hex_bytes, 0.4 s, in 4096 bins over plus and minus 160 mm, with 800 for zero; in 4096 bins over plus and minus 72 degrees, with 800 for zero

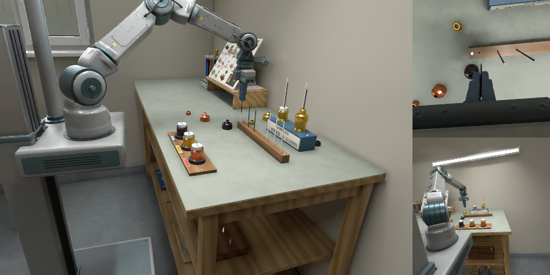R 160 285 1118, 0 100 1, 31 1 -95, 2. Base. Camera 432, 1 39 92, 100 -2 0

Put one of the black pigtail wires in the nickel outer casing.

4448A677A800800800FFF800800800
